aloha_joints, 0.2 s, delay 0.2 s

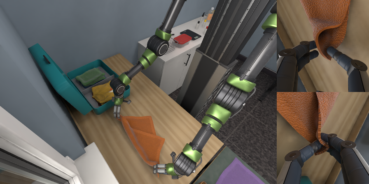R joints 0 17 51 0 -68 -45, 593 -155 77, 45 46 -77, 55 54 64, 0, tips 0 -5 144, 12 1 147, -12 2 146. L joints 13 23 36 0 -59 -58, 593 258 52, 45 -46 -77, -54 54 -64, 15, tips 0 17 146, 12 -16 147, -12 -16 147. Torso joints 844. Base. Camera 805 310 942, -41 -49 -77, -79 61 3
[0.220, 0.409, 0.626, -0.002, -1.034, -1.009, 0.12, 0.000, 0.017, 0.146, 0.012, -0.016, 0.147, -0.012, -0.016, 0.147, -0.005, 0.296, 0.889, 0.003, -1.192, -0.781, 0.00, 0.000, -0.005, 0.144, 0.012, 0.001, 0.147, -0.012, 0.002, 0.146, 0.844, 0.000, 0.000, 0.000]

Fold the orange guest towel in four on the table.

[0.228, 0.396, 0.656, -0.001, -1.051, -1.016, 0.18, 0.000, 0.020, 0.145, 0.012, -0.019, 0.147, -0.012, -0.020, 0.147, -0.005, 0.296, 0.890, 0.002, -1.192, -0.781, 0.00, 0.000, 0.026, 0.123, 0.012, -0.025, 0.129, -0.012, -0.024, 0.130, 0.844, 0.000, 0.000, 0.000]
